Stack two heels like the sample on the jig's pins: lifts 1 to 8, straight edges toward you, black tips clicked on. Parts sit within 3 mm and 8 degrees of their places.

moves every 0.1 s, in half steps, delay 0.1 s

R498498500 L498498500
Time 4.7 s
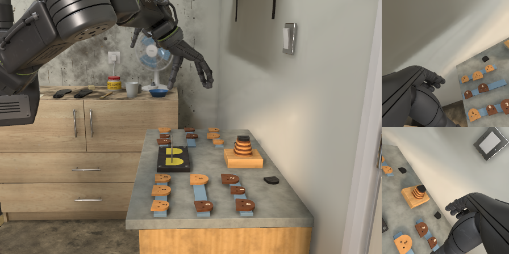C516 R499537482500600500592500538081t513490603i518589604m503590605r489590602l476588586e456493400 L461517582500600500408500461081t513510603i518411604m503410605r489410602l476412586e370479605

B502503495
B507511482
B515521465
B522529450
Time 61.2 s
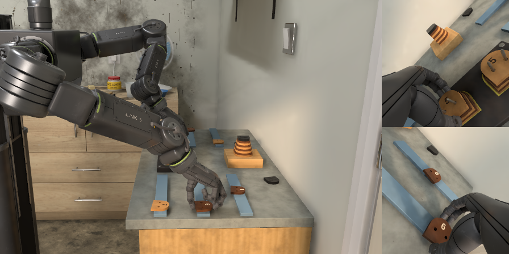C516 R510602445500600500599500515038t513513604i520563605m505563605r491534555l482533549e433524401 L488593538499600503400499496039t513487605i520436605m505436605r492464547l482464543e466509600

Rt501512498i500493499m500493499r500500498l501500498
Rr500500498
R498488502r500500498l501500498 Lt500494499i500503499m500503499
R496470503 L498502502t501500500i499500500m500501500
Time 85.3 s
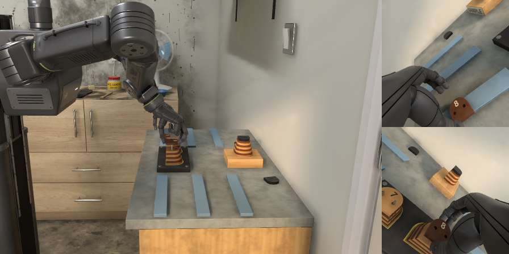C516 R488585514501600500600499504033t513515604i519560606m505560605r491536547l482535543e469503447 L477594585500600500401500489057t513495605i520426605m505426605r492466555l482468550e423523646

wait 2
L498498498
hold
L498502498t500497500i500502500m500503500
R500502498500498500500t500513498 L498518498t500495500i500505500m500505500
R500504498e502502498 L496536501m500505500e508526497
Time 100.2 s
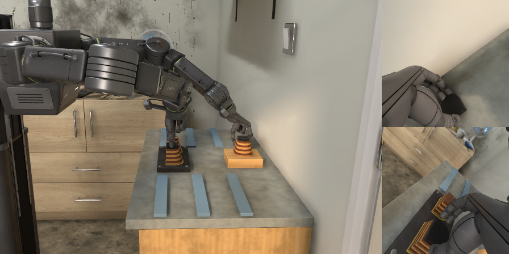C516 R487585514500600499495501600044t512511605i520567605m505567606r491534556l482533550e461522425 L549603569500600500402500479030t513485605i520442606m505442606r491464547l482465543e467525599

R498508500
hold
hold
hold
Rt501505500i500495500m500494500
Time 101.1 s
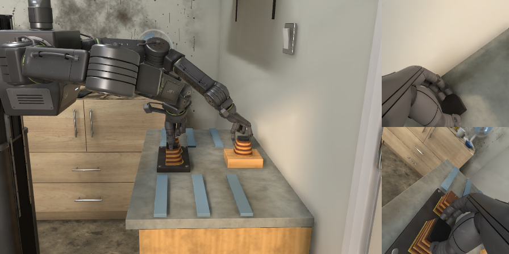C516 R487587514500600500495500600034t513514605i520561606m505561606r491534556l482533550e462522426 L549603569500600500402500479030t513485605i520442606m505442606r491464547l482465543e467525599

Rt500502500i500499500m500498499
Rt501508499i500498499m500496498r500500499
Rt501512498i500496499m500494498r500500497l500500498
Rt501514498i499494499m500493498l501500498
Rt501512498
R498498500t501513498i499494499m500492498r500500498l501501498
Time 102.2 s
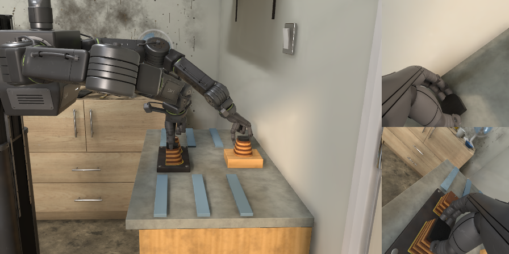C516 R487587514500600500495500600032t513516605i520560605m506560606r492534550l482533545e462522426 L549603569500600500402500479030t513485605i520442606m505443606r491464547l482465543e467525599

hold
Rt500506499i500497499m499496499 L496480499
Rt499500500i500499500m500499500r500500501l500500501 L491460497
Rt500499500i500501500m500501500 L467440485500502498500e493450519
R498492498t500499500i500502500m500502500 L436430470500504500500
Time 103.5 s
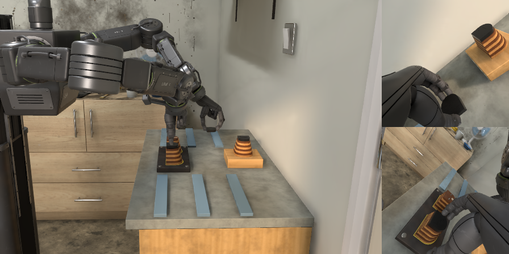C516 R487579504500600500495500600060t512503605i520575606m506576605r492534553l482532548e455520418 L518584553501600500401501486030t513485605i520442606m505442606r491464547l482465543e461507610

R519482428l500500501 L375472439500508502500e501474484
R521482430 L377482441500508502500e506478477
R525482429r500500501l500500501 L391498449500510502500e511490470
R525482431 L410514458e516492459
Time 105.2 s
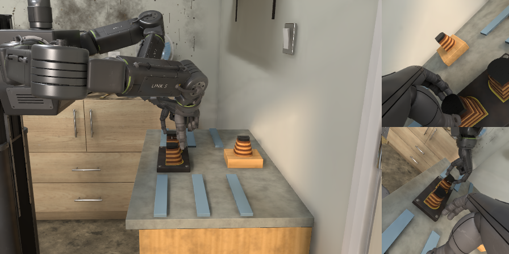C516 R496573478501600500495500600060t512503605i520576606m506576605r492533555l482533550e443520407 L487584538500600501400500496031t513485605i520442606m505442606r491464547l482465543e463501602

L498512500
L498508500
L498504500500500498500
hold
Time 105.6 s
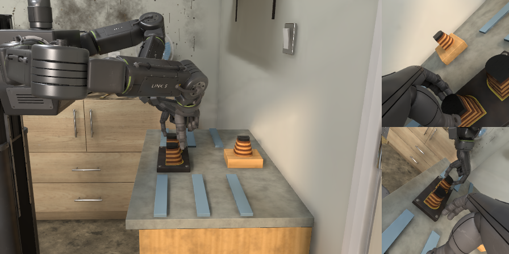C516 R496573478501600500495500600060t512503605i520576606m506576605r492533555l482533550e443520407 L487586538500600501400500496031t513485605i520442606m505442606r491464547l482465543e464503601

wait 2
Lt501490498i499505498m500505498
Lt500497500i500502500m500502500
Lt500501500i500499500m500499500
Lt500501500i500499500
Lt500501500i500498500m500498500
Lt500502500i500497500m500497500
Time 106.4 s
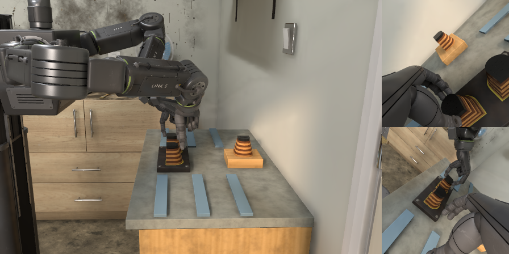C516 R496573478501600500495500600060t512503605i520576606m506576605r492533555l482533550e443520407 L487586538501600501400501496034t512488605i520441606m505441606r491464547l482465543e464503601

Lt500505500i500493500m500493500r500501501l500500501
Lt500504500i500492500m500493500r500502503l501502502
Lt500501500i500495500r500501505l500501504
Lt500498500l500501503
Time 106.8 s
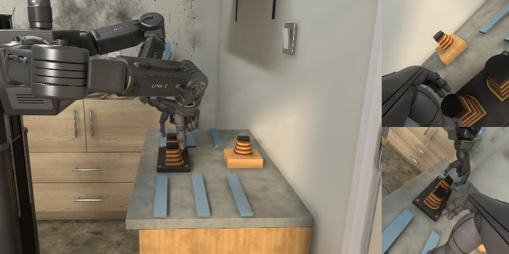C516 R496573478501600500495500600060t512503605i520576606m506576605r492533555l482533550e443520407 L487587538501600501400501496045t512491605i520433606m505434606r491466549l482467544e464503601

L498496502t500497500r500500502
L498484502r500500502l500500501
L492470501l501500501
L468472501r500500502l501500501e492478501
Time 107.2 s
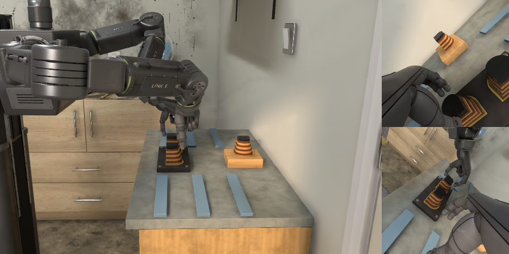C516 R496573478501600500495500600060t512503605i520576606m506576605r492533555l482533550e443520407 L487585538501600501400501496044t512489605i520433606m505433606r491466553l482467547e464502601

L443486499r500500502l500500501e496472488
L447504500l500500501e501478480
L465518499l500500501e506488475
L486524500r500500501l500500501e509500478
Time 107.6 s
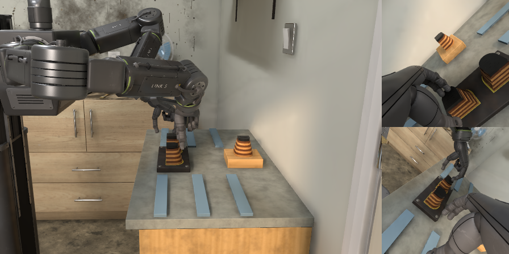C516 R495573478501600500495500600060t512503605i520576606m506576605r492533555l482533550e443520407 L480583537501600500400501496044t512489605i520433606m505433606r491466555l482467549e463499600

L494524501
L496522503m501500500l501500501
L496518503
L496498503i500501500
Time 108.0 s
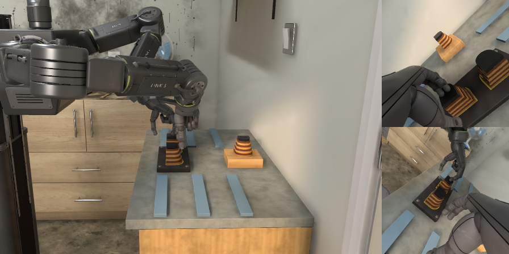C516 R495573478501600500495500600060t512503605i520576606m506576605r492533555l482533550e444520407 L480585537503600500400503496044t512489605i520432605m505432605r491466556l482467550e464498598

L502480502
L529476502
L551482504
L547504503
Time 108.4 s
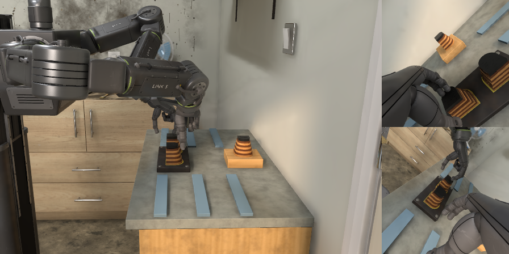C516 R496573478500600500495500600060t512503605i520576606m506576605r492533555l482533550e444520407 L482583537501600501400501496043t512489605i520433605m506433605r492466556l482467550e463497599

L529522503
L512526502
L502522502
hold
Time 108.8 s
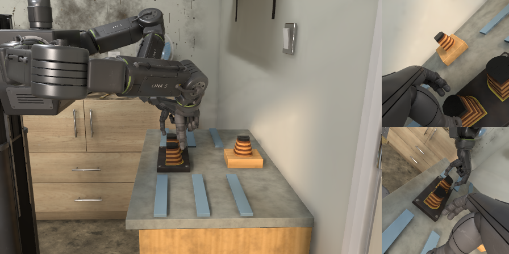C516 R496573478501600500495500600060t512503605i520576606m506576605r492533555l482533550e443520407 L487586538501600501400501496043t512489605i520433605m506433605r492466556l482467550e463499599

hold
L498502502
hold
hold
hold
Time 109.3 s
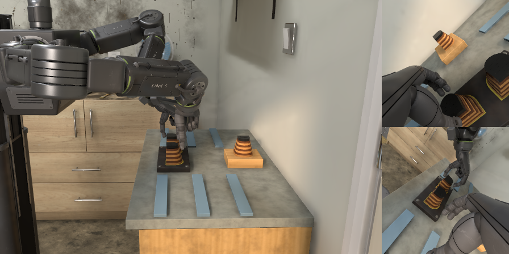C516 R496573478501600500495500600060t512503605i520576606m506576605r492533555l482533550e443520407 L487587538501600501400501496043t512489605i520433605m506433605r492466556l482467550e464501599

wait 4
L498498502t500495500i500505500m500505500
hold
Lt500495500i500505500m500505500
Lt500501500i500506500m500505500
Li500506500m500505500
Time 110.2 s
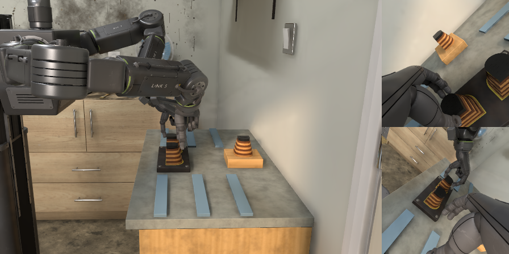C516 R495573478501600500495500600060t512503605i520576606m506576605r492533555l482533550e443520407 L487587538501600501400501496036t512486605i520438605m506438605r492466556l482467550e464500599

L498500502i500506500m500505500
Li500501500m500505500
Lt500494499i500502499m500501499
Lt501489498i499504498m499502498r500500498l500500499
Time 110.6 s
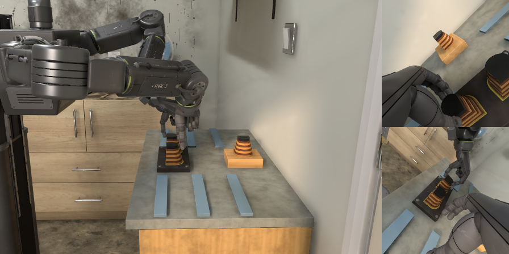C516 R496573478500600500495500600060t512503605i520576606m506576605r492533555l482533550e443520407 L487587538501600501400501496034t512488605i520442606m506442606r492466556l482467550e464500599

Lt501485498i499507498m499505498l500500498
L498498502t501487498r500500497
L498494502i499508498m500506498l501500498
Lr500500498l501500498
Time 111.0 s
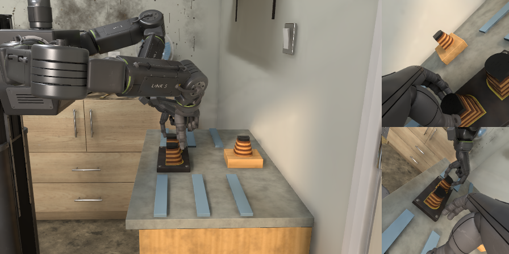C516 R496573478501600500495500600060t512503605i520576606m506576605r492533555l482533550e443520407 L487587538501600501400501496031t513485604i520442605m505442605r492466554l482467548e464501599

L498494502t500488498r500500498
Lr500500498l500500498
hold
Lr500500498l500500498
hold
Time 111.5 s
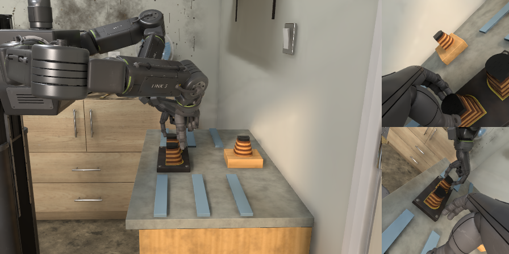C516 R496573478501600500495500600060t512503605i520576606m506576605r492533555l482533550e443520407 L487587538501600501400501496031t513486604i520442605m505442605r492466550l482467545e464500600

Lt500491499i499506499m500504499
Lt500497500i500502500m500501500l500500501
L498498502t500501500i500499500m500499500r500500501
Lt500501500i500499500m500499500
L498494502t500501500i500498500m500498500
L498474512t500502500i500497500m500497500
L497454529t500505500i500493500m500493500r500500501l500500501
L495450559t500509500i500487500m500488500r500500503
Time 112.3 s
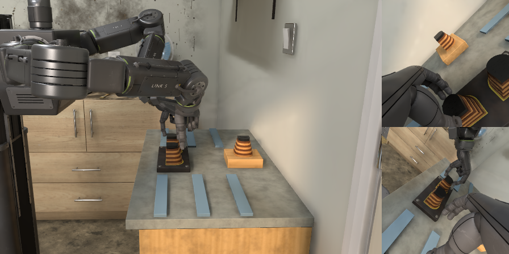C516 R496573478501600500495500600060t512503605i520576606m506576605r492533555l482533550e443520407 L487586538501600501400501496036t513488605i521440606m505440605r492466550l482467545e463499600

L495458586t500509500i500487500m500487500l501501502
L501468605t500505500r500499503l501501502e431498612
L506474612r500500502e421518624
L512474614i499499500r500500502l500500501e411542628
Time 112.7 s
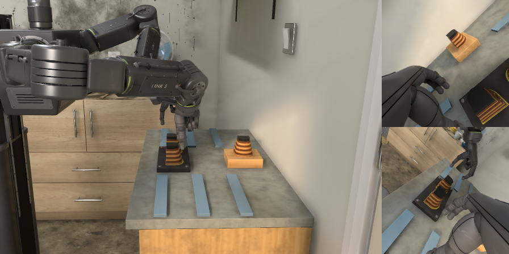C516 R495573478501600501495499600060t512503605i520576606m506576605r492533555l482533550e443520407 L487578550501600500400501496059t512497605i521425606m505426605r492466553l482468547e455496614

L516474613500500502500t500499500l500500501e406558620
L516478599l500500501e414552597
L513482579e430540570
L508488549e458526539
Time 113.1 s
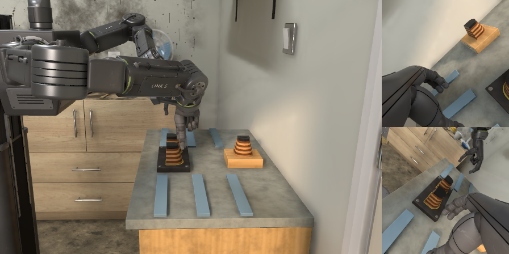C516 R496573478501600500495500600060t512503605i520576606m506576605r492533555l482533550e443520407 L490574567500600500400500496060t512497605i520424606m505424605r492466555l482468549e440503633

L504494526l500499501
hold
hold
L498498500
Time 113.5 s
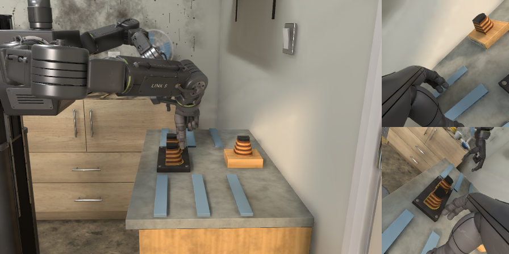C516 R496573478501600500495500600060t512503605i520576606m506576605r492533555l482533550e443520407 L491573574500600500400500496060t512497605i520424606m505424605r492466555l482467550e435506638

hold
hold
hold
L498498498
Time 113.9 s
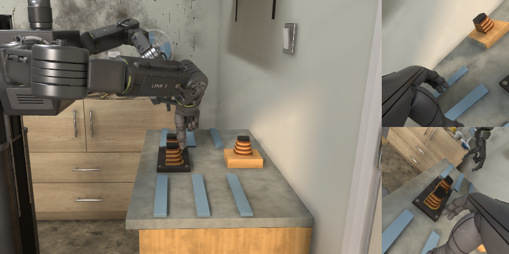C516 R496573478501600500495500600060t512503605i520576606m506576605r492533555l482533550e444520407 L491573574500600500400500496060t512497605i520424606m505424605r492466555l482467550e435506638

hold
hold
hold
hold
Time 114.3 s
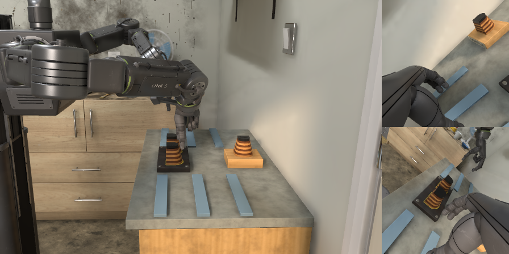C516 R496573478501600500495500600060t512503605i520576606m506576605r492533555l482533550e444520407 L491573573500600500400500496060t512497605i520424606m505424605r492466555l482467550e435506638

done
